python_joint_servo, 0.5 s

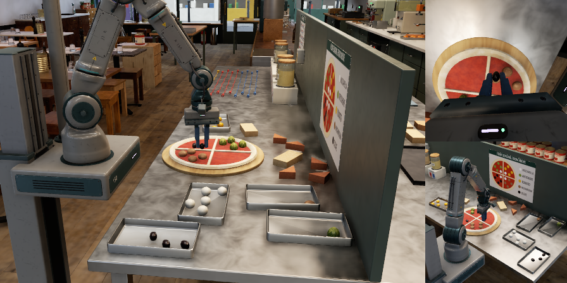R joints -25 17 -9 130 5 33 88, 416 110 85, 1 0 -100, -97 -24 -1, 17. Torso joints 556. Base. Camera 607 -1195 564, -11 94 -34, 99 12 0
arm.servo_j([-0.444, 0.296, -0.164, 2.264, 0.092, 0.580, 1.535])
arm.gripper.move(0.017)
torso.move(0.556)
base.move(0.000, 0.000, 0.000)

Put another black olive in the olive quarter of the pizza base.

arm.servo_j([-0.694, 0.400, -0.117, 2.100, 0.079, 0.641, 1.826])
arm.gripper.move(0.014)
